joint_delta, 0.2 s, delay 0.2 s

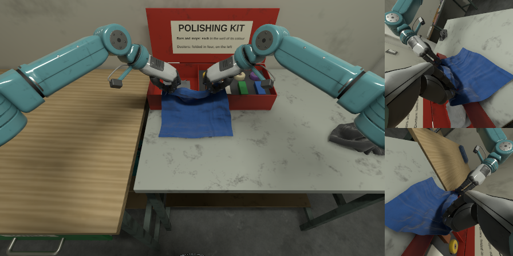R joints 80 24 -71 66 91 -57 -63, 629 -78 947, 34 0 -94, 0 100 0, 0, tips 16 45 122, 21 53 123, 4 54 124. L joints 81 25 -73 66 93 -56 -64, 629 83 947, 34 0 -94, -1 100 0, 0, tips 14 -43 122, 21 -56 125, 5 -55 124. Torso joints 304. Base. Head 0 52. Camera 145 0 1353, 62 0 -78, 0 -100 0

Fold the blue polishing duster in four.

R496504500503511485503500t502509496i499493497m500497499 L505504481506520497511500t502489496i499510496m500503499 B500500500
